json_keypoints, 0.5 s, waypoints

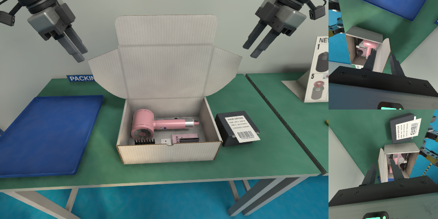R 568 -303 315, 11 30 -95, -99 -7 -13, 40. L 573 207 316, 10 -30 -95, 99 7 8, 39. Base. Head -4 44. Camera 122 -5 509, 72 -5 -69, -7 -100 0
{"right": {"points": [555.4, -339.4, 429.2, 597.9, -301.3, 319.4, 538.5, -305.4, 311.5]}, "left": {"points": [561.5, 242.5, 429.7, 602.3, 208.6, 318.2, 544.0, 204.4, 313.5]}, "base": [0.0, 0.0, 0.000], "head": [-0.069, 0.768]}

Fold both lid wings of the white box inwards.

{"right": {"points": [571.1, -338.7, 429.8, 616.3, -302.6, 320.4, 556.8, -301.1, 312.8]}, "left": {"points": [583.7, 249.0, 429.5, 627.5, 211.4, 320.3, 569.3, 211.7, 312.6]}, "base": [0.1, -0.1, 0.000]}
